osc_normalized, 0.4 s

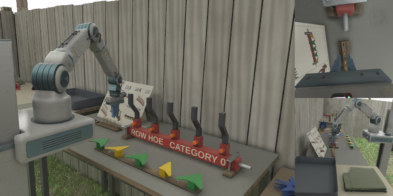R 591 213 96, -1 0 -100, -100 1 1, 18. Base. Camera -464 -930 552, 75 63 -22, 65 -76 2

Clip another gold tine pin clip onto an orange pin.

[-0.003, -0.002, -0.149, 0.000, 0.000, 0.000, 0.67, 0.000, 0.000, 0.000]
